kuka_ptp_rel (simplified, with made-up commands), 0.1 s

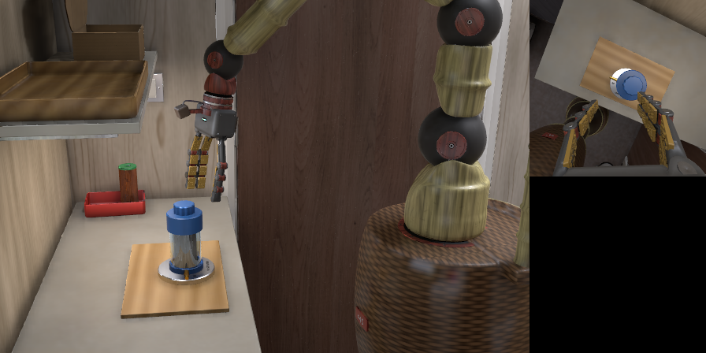R joints 30 -3 35 102 9 38 123, 485 -229 222, 16 2 -99, 34 -94 4, 80. Torso joints 285. Base. Camera 674 1076 676, -23 -92 -31, -97 24 0

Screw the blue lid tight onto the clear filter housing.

PTP_REL {A1 1.61, A2 -4.50, A3 0.85, A4 3.28, A5 5.18, A6 -1.08, A7 -7.22}
